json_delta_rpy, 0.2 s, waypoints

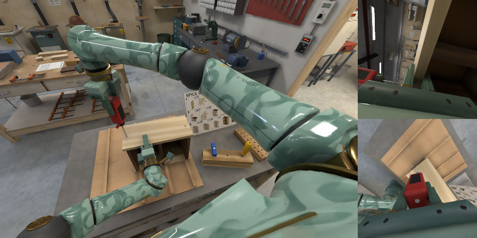R 538 -30 1301, 0 0 -100, 75 -66 -1, 42. L 493 -99 1114, 98 -19 0, 0 0 -100, 16. Base. Head -30 45. Camera 85 -41 1627, 61 -35 -71, -50 -87 0

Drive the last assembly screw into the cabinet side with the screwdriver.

{"right": {"position": {"x": -0.7, "y": -0.4, "z": -8.5}, "rotation": {"roll": -0.1, "pitch": 0.5, "yaw": -2.4}, "grip": 0.01}, "left": {"position": {"x": 0.9, "y": -0.5, "z": 1.9}, "rotation": {"roll": -0.2, "pitch": -0.2, "yaw": 0.1}, "grip": 0.01}, "base": {"forward": 0.0, "left": 0.1, "turn_left": 0.0}, "head": {"pan": 0.2, "tilt": 0.0}}
